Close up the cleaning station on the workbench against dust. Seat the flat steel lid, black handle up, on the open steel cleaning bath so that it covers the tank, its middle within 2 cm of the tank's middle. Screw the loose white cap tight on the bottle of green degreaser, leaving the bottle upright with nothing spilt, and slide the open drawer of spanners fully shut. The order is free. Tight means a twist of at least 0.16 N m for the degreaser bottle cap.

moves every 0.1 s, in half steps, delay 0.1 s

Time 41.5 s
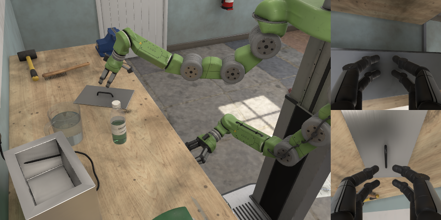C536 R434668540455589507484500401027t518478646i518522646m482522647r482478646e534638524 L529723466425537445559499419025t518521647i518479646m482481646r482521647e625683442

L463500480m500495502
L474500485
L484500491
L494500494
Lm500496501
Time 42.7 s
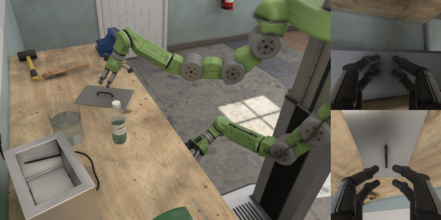C536 R434668540455589507484500401027t518478646i518522646m482522647r482478646e534638524 L522723463425537446558500419025t518521647i518479646m482480646r482521647e622682443

L488498493
L490500494
L490500494
L490498494
L490498494
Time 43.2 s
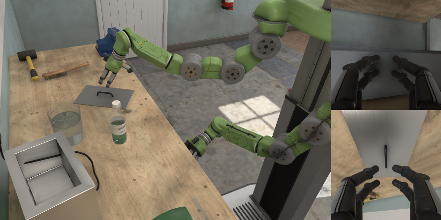C536 R434668540455589507484500401027t518478646i518522646m482522647r482478646e534638524 L519723461425537446558500419025t518521647i518479646m482476648r482521647e620681443

L492498493m500502499
L492500493m500504498
L492498493
L491498492
L489498491m500501500
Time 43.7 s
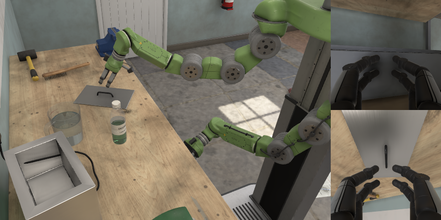C536 R435668541455589507484500401027t518478646i518522646m482522647r482478646e534639524 L516723460425537446558500419025t518521647i518479646m482479646r482521647e619681443

L487498490m500500501
L501500498500500500500m500499502
R502498497 L504498498m500498503
Lm500496503
hold
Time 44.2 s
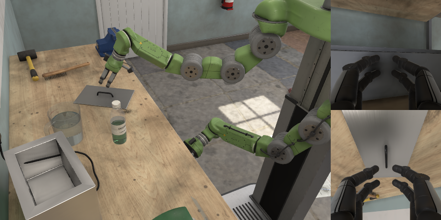C536 R434668540455589507484500401027t518478646i518522646m482522647r482478646e534639524 L516723460424537446558499418025t518521647i518479646m482481646r482521647e619681443

L499498497
R503498499 Lm500496502
R501498498 L498498496502498501500t500501500i500499500m500495502r500501500
L504498498t500507500i500493500m500488502r500507500
L509498501t500512500i500488500m500480502r500512500
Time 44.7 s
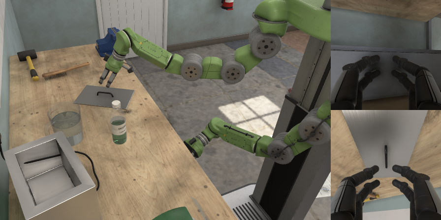C536 R434668540455589507484500401027t518478646i518522646m482522647r482478646e534638524 L516723460424537446558500419026t518521647i518479647m482480646r482521647e619681443

L521496508m500479501
L535494516m500482500
L550490522m500495499
L559484526m500504499
L563476528m500507499
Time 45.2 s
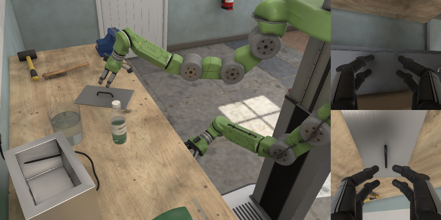C536 R434669540455589507484500401027t518478646i518522646m482522647r482478646e534639524 L524722464424537446558500419049t518533647i518467647m482460647r482533647e624683442

L564468529m500506500
L559464526
L552468522m500502500
L539476516
L526482511500498500500
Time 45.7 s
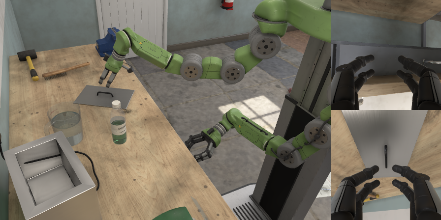C536 R434668540455589507484500401027t518478646i518522646m482522647r482478646e534638524 L538714470424537446558500418050t518533647i518467647m482467647r482533647e630684440

L515490506
hold
hold
hold
hold
